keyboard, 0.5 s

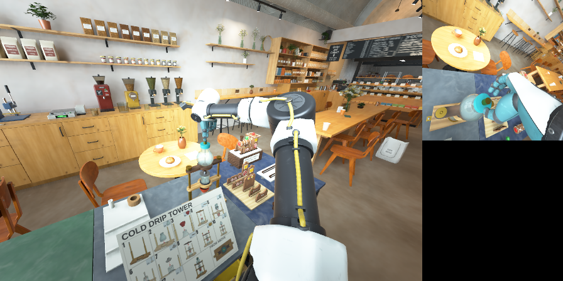R -23 289 697, 0 100 0, 0 0 100, 37, tips 15 21 125, 24 72 125, 6 73 125, -10 40 66, -22 39 60. Base. Head -57 23. Camera 1501, 1 40 91, 100 -2 0

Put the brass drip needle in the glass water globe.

> d66 r28 w27 z59 thumb 0 -23 -2 index 0 22 0 middle 0 24 0
